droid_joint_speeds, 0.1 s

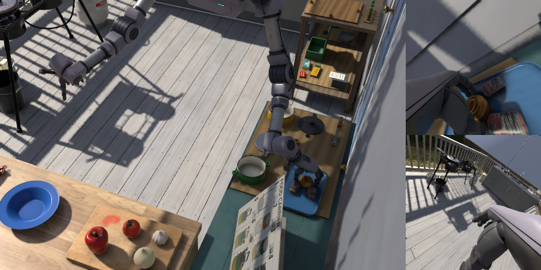R joints 53 6 33 -20 -109 142, 576 -420 260, 13 -3 -99, -84 -53 -9, 96, tips 15 -12 123, 26 105 124, 5 106 125, -16 106 122, -40 102 103. L joints 5 25 50 -14 -71 116, 305 627 34, -3 7 -100, 42 -90 -7, 65, tips 15 -7 124, 24 -87 125, 5 -87 125, -11 -40 66, -27 -38 60. Torso joints 708. Base. Camera 1545 869 1500, -60 -37 -71, -53 85 1

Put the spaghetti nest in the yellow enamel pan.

[0.00, 0.00, 0.00, 0.00, 0.00, 0.00, 0.00, 0.000, 0.000, 0.000, 0.000, 0.000, 0.000, 0.000, 0.000, 0.000, 0.000, 0.000, 0.000, 0.000, 0.000, 0.000, 0.00, 0.00, 0.00, 0.00, 0.00, 0.00, 0.49, 0.000, 0.000, 0.000, 0.000, 0.000, 0.000, 0.000, 0.000, 0.000, 0.000, 0.000, 0.000, 0.000, 0.000, 0.000, 0.000, 0.000, 0.000, 0.00]
